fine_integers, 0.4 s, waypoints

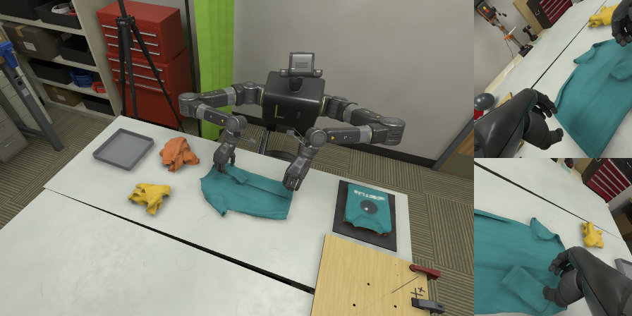R 509 -221 76, -15 10 -98, 86 -48 -18, 31, tips 15 24 124, 21 70 125, 4 70 125, -13 70 122, -27 72 109. L 553 63 121, 0 0 -100, -91 42 0, 30, tips 15 -24 124, 21 -69 125, 4 -69 125, -13 -70 122, -28 -72 109. Base. Camera 1304 6 1026, -66 -16 -73, -25 97 2
50903,-22055,7648,-25657,-15044,1195,3073,1485,2406,12447,2103,6975,12520,391,6984,12500,-1278,6975,12190,-2733,7169,10947,55257,6307,12104,-16909,26465,67,3005,1509,-2407,12430,2106,-6880,12531,416,-6943,12510,-1301,-7030,12178,-2757,-7180,10898,0,0,0

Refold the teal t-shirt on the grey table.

49918,-20523,5744,-26351,-12866,1549,3131,1483,2417,12447,2105,6959,12517,386,7056,12538,-1253,6945,12249,-2750,7226,10968,55264,6312,12106,-16942,26465,136,3019,1517,-2384,12453,2105,-6921,12570,385,-6919,12534,-1310,-7033,12194,-2734,-7153,10879,6,-23,3
